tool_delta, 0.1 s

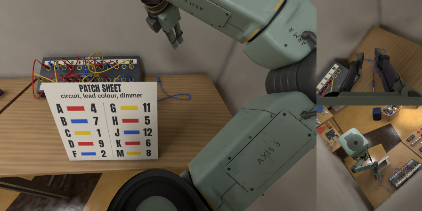R 55 158 478, 36 75 56, 63 25 -74, 29. Base. Head -2 47. Camera 1312, 0 73 68, 100 0 0

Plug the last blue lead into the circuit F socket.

R499501501500499500500
